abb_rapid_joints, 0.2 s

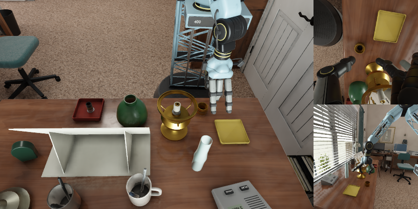R joints 34 36 39 120 -40 35 24, 626 -28 164, 4 -1 -100, 99 15 4, 58, tips 0 -42 176, 30 125 157, 0 40 178, -30 123 159. Torso joints 508. Camera 1240 -246 754, -66 -2 -75, -4 100 1
MoveAbsJ [34.3,35.8,38.8,119.8,-39.9,35.4,23.5], vmax, fine, tool0;
g_MoveTo 58.1;
Set_thumb [0.0,-41.8,175.8];
Set_index [30.3,124.8,156.7];
Set_middle [0.0,39.6,177.8];
Set_ring [-30.3,122.6,158.9];
Set_torso [507.9];

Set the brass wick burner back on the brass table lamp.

MoveAbsJ [34.8,39.6,37.7,121.1,-44.8,33.4,19.7], vmax, fine, tool0;
g_MoveTo 59.0;
Set_thumb [0.0,-42.6,175.8];
Set_index [30.3,124.9,156.7];
Set_middle [0.0,40.2,177.7];
Set_ring [-30.3,125.7,155.9];
